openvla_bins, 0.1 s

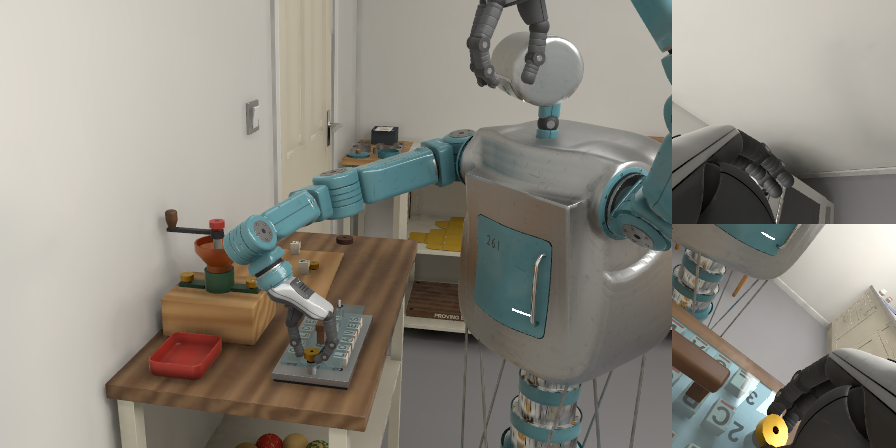R -42 220 1167, -1 95 30, 94 11 -32, 23, tips 15 26 124, 24 64 125, 6 63 126. L 194 -170 762, -1 95 30, 88 -13 45, 45, tips 15 -17 124, 21 -77 125, 4 -77 125. Base. Camera 1471, 1 -95 -30

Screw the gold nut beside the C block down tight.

128 128 129 129 167 140 12 129 137 125 127 123 126 128 124 126 128 128 128 128 128 128 119 128 128 128 128 128 128 128 128 128 128 128 128
